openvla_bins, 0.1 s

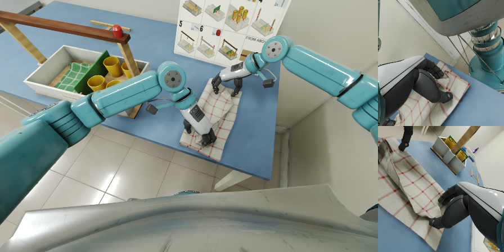R 145 -136 597, 0 48 88, -96 -24 13, 51, tips 15 14 125, 21 79 126, 4 79 125. L 27 35 508, -1 47 88, -79 -54 29, 50, tips 15 -14 124, 21 -79 126, 4 -80 125. Base. Camera 489, 0 -47 -88

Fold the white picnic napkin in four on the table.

128 128 128 128 128 128 133 128 128 128 128 128 128 128 128 128 128 128 128 128 128 128 134 128 128 128 128 128 128 128 128 128 128 128 128
